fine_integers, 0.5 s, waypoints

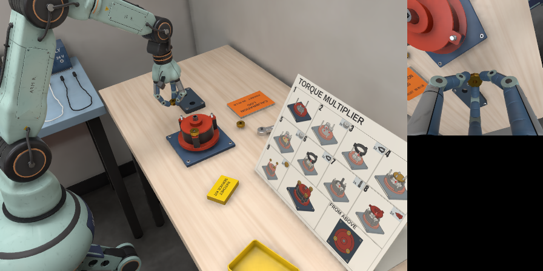R 428 137 103, 1 0 -100, -48 88 -1, 21, tips 0 -19 146, 16 9 146, -16 9 146. Base. Camera 125 -910 791, 27 74 -62, 89 -44 -14
42823,13653,10270,-7712,30352,-109,2051,0,-1858,14591,1616,852,14617,-1555,889,14581,0,0,0

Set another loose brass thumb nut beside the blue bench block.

43114,15905,2396,5426,30819,32,605,0,281,13448,-1062,-851,12714,1086,-648,12688,-5,-3,-1
